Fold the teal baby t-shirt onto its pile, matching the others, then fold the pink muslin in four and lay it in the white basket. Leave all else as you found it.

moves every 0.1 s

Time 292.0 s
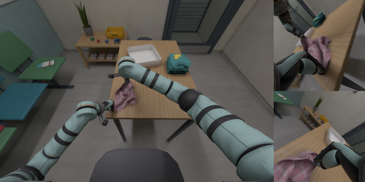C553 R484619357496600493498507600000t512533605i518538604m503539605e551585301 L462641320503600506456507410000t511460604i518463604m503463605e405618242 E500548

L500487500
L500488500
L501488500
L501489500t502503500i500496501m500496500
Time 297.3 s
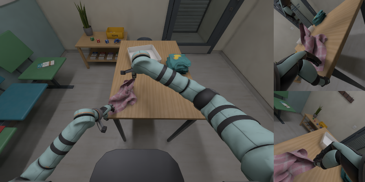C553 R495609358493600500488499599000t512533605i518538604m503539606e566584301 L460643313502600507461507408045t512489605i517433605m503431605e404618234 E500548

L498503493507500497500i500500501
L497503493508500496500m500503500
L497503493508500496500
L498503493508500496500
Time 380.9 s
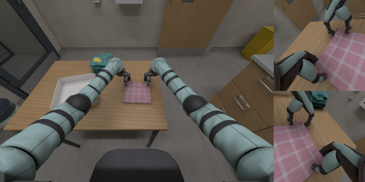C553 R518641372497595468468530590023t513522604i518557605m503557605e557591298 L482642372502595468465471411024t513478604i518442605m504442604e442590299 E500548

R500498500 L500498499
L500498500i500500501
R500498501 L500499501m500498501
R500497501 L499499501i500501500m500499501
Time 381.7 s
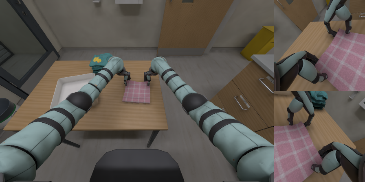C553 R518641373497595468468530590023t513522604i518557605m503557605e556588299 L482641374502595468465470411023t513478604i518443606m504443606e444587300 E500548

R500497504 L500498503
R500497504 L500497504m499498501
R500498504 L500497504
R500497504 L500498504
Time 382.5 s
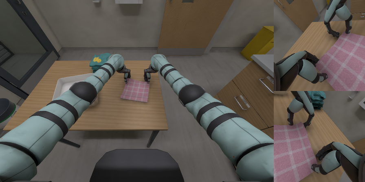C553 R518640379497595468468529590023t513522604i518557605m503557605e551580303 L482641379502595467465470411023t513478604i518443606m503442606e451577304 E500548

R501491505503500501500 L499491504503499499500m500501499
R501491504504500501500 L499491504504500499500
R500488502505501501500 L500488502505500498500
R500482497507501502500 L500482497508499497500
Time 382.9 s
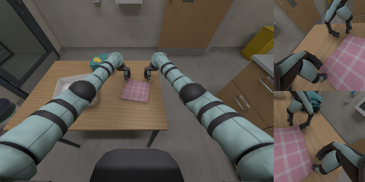C553 R518638382495596472467525591023t513522604i518557605m503557605e552580303 L482638382504596472465475410023t513478604i518443606m503443605e449578304 E500548

R501478493509501503500 L499478492509498497500
R501478492510502503500 L498478491510498497500
R501483493508501503500 L499483493507499497500
R500491496 L500491496503500498500
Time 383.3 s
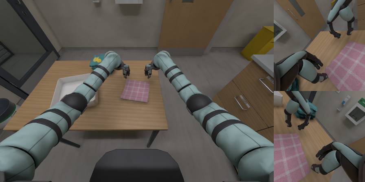C553 R519629380491599487469510594023t513522604i518557605m503557605e562590298 L482629381509599486467490406023t513478604i518443606m503443605e438589299 E500548

hold
hold
hold
hold
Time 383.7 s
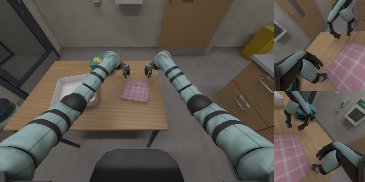C553 R518628380490599487468510594023t513522604i518557605m503557605e562590297 L482629380510599486467490406023t513478604i518443606m503443605e437590298 E500548

R501498497
R501497496 L499497496
hold
hold
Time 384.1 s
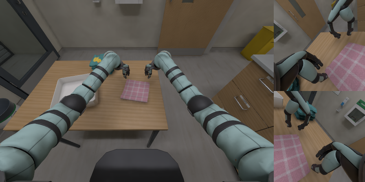C553 R519628380490599487468509594023t513522604i518557605m503557605e562591297 L482629380510599487467490406023t513478604i518443606m503443605e437590298 E500548

hold
R498499485501502500500t500495500i500505500m500505500 L500498488501502501500t500505500i500495500m500495500
R496499472502505499500 L498498478503505501500
R495498467503505499500 L497498473503506500500
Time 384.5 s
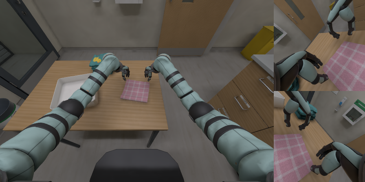C553 R518628372491599490473507596031t513518604i518561605m503561605e564596293 L481629374508599489463493408030t512482605i518439606m503439605e434594295 E500548

R495499467503505499500 L497498473502506500500
R495500467502505499500 L498499474502506501500
R495500468502505499500 L498500475503506501500
R495500468502505499500 L497500475503506500500
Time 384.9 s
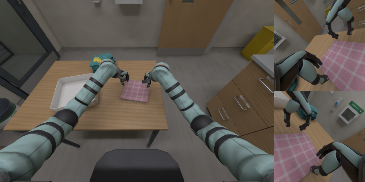C553 R516628361491599494479504598032t513517604i518562605m503562605e567606284 L480629365507599492456496410032t512483604i518438606m503438605e427602288 E500548

R495500468502505499500 L497499475502505500500
R495501472502503499500e503512484 L498500476502503501500
R495503477503501498500 L499503478503501501500
R495504479503500498500 L499504479503500500500
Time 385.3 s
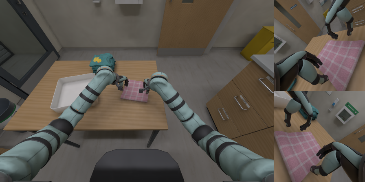C553 R514630349493600499484500599032t513517604i518562605m503562605e568612276 L480630355506600497452500412032t512483604i518438606m503438605e422607281 E500548

R495505480503500499500 L498504479503500500500
R495505480503500498500 L498504479504500500500
R495504480503500498500 L499504481503500500500
R496507485 L499507486
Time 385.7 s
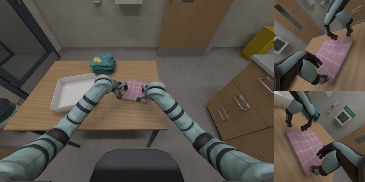C553 R512632340496600505484495599032t513517604i518562605m503562605e569617269 L479632346506600502452505412032t512483604i518438606m503438605e419612273 E500548

R498510492 L500510492501500501500
R499512495 L500512495
R499511496 L500511495
R500506497 L500506496
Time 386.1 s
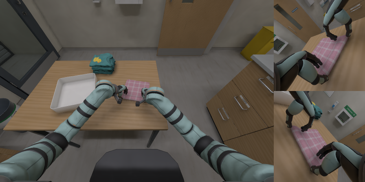C553 R511638338496600504484495599032t513517604i518562605m503562605e569618266 L478638344505600503452505412032t512483604i518438606m503438605e418614269 E500548

hold
hold
R500498499
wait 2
R500499500 L501499500
L501499501
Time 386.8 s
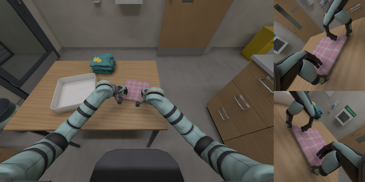C553 R511638338496600504484495599032t513517604i518562605m503562605e569618266 L478638344505600503452505412032t512483604i518438606m503438605e418614269 E500548

R500499500
hold
hold
hold
R500500498 L500501498
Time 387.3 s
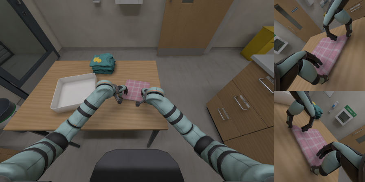C553 R511638339496600504484495599032t513517604i518562605m503562605e569618266 L479638344505600503452505412032t512483604i518438606m503438605e418614269 E500548

R500503497 L500503497
R500504497 L500504497
R500504497 L500504497
R500504498 L500504498
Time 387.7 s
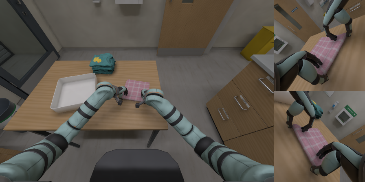C553 R511640338496600504484495599032t513517604i518562605m503562605e570619265 L478640344505600503452505412032t512483604i518438606m503438605e418615268 E500548

R500503499 L500503499
R500503499 L500503499
R501503499 L500503499
R501502499 L500503499
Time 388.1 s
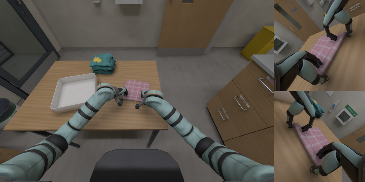C553 R511642338496600504484495599032t513517604i518562605m503562605e570619265 L478642343505600503452505412032t512483604i518438606m503438605e418615267 E500548

R500502499 L500502499
hold
L500501499m501500501
L500501499499500500500
hold
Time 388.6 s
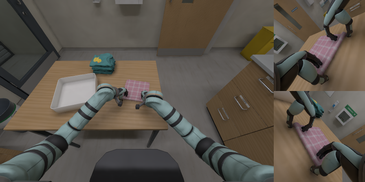C553 R511643338496600505484495599032t513517604i518562605m503562605e570619265 L478643344505600503452505412032t512483604i518438606m503438605e418615268 E500548

Ri500499500 Li500500499
Rt500502500i500498500m500498500 Lt500497500i500504500m500502501
Rt500504500i500496500m500496500 L500500499t500495500i500505500m500504501
R501499501i500496500 L500500500t500495500
Rt500503500i500496500m500496500 Lt500495500i500506500m500505500
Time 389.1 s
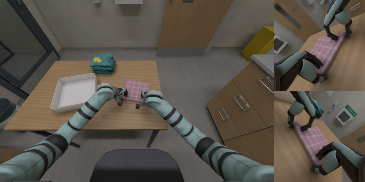C553 R511643338496600505484495599026t513521604i518559605m503559605e570619265 L478643344505600503452505412024t513479604i518443606m504441605e418615268 E500548

Rt500503500i500495500m500496500 Lt500496500i500506500m500505500
R500499499t500503500m500496500 Lt500496500i500506500m500505500
Ri500495500m500496500 Lt500496500i500507499m500505500
Rt500503500i500495500m500496500 Lt500496500i500507499m500505500
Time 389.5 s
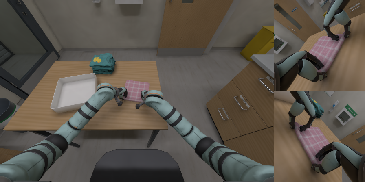C553 R511643338496600504484495599019t513523604i518555606m503555605e570619265 L479643344505600503452505412015t513475605i518448606m504446605e418615268 E500548

Ri500495500m500496501 Lt500495500i500507499m500505500
Rt500503500i500494499m500496500 Lt500495500m500505500
Rt500503500i500493499m500495500 Lt500494500i499506500m499500500
Rt500504500i500494500m500494500 Lt500496500i499506500
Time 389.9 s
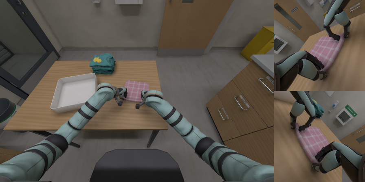C553 R511643338496600505484495599012t513525604i518549605m504551605e570619265 L479642344505600503452505412011t513473606i518452606m503447606e418615268 E500548

Ri500496500 Lt500498499i500507499
Rt500505500i500495500m500499500 Lt500489497i500508497m500503499
Rt499506500i500494499m500500499 Lt502476491i499516493m501508497
Ri500494499 Lt504464483i497522488m501512495
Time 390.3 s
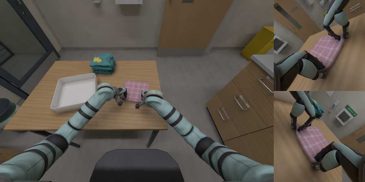C553 R511643338496600505484495599009t514527605i519545606m504550606e570619265 L479642344505600503452505412004t515469605i521457605m504449605e418615268 E500548

Rt499503499i499493498 Lt504463479i496523487m501513494
Rt500510497m500497499 Li494521488
Rt502524490i498485493m500492497 Li495523487
Rt504535482i497477488m500488495 L499501500t505467481
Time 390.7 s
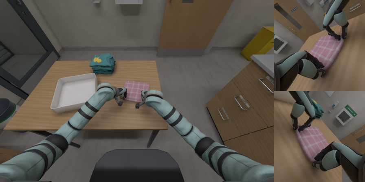C553 R510642339496600504484495599004t514530605i517545606m503547604e570619266 L479643344505600502452505412000t513466604i518456606m504451604e418615268 E500548

Rt504535480i498475486m501490495 Li497524487m500510496
hold
Ri498474486m501492496
Lt505467480i497525486
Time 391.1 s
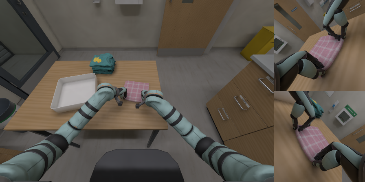C553 R511642339496600505484495599001t515532604i518545606m505545604e570619266 L479643344505600502452505412000t512466604i518456606m503452604e418615268 E500548

R500499499 L498498500
R500497500m500491495 L498496500
R501495500 L499494500
R501493499i497473485 L500493500i497525486
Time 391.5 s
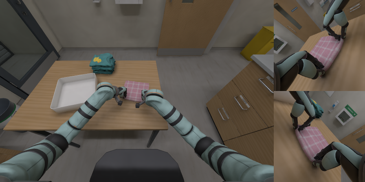C553 R511641338496600504484495599001t515532604i518545606m505545604e570618265 L479641344505600502452504412000t512466604i518456606m504452604e418615268 E500548

R501492499t503534481 L500492500
R501492499 L500492500
R500492500e501497505 L500491500
R500491501 L500490501
